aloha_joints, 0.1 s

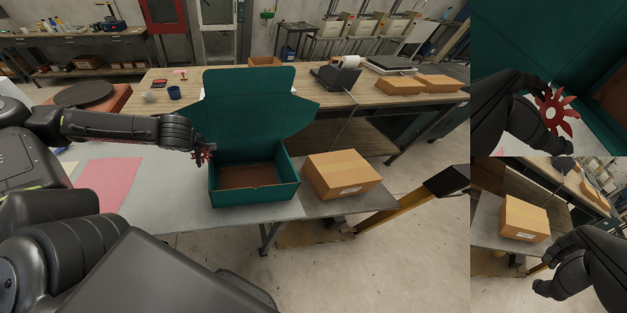R joints 127 104 -108 135 -103 76 -148, 383 -377 251, 0 0 -100, 100 0 0, 25, tips 13 21 104, 18 58 105, 3 57 105, -11 58 102, -23 60 91. L joints 125 78 -130 143 52 -81 92, 405 293 180, 0 0 -100, -92 -40 0, 66, tips 12 1 105, 21 -80 105, 5 -76 105, -9 -36 47, -18 -35 42. Torso joints 760. Base. Head 25 48. Camera 124 33 578, 61 28 -74, 42 -91 0
[2.180, 1.369, -2.271, 2.495, 0.903, -1.407, 1.607, 0.82, 0.012, 0.001, 0.105, 0.021, -0.080, 0.105, 0.005, -0.076, 0.105, -0.009, -0.036, 0.047, -0.018, -0.035, 0.042, 2.210, 1.819, -1.891, 2.348, -1.801, 1.334, -2.588, 0.31, 0.013, 0.021, 0.104, 0.018, 0.058, 0.105, 0.003, 0.057, 0.105, -0.011, 0.058, 0.102, -0.023, 0.060, 0.091, 0.760, 0.000, 0.000, 0.000, 0.436, 0.836]

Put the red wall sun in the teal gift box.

[2.190, 1.103, -2.308, 2.445, 0.971, -1.426, 1.895, 0.64, 0.014, -0.016, 0.105, 0.020, -0.068, 0.106, 0.005, -0.074, 0.105, -0.009, -0.036, 0.047, -0.018, -0.035, 0.042, 2.209, 1.819, -1.895, 2.346, -1.802, 1.331, -2.590, 0.30, 0.013, 0.021, 0.104, 0.018, 0.058, 0.105, 0.004, 0.057, 0.105, -0.011, 0.058, 0.103, -0.023, 0.059, 0.092, 0.760, 0.000, 0.000, 0.000, 0.433, 0.837]
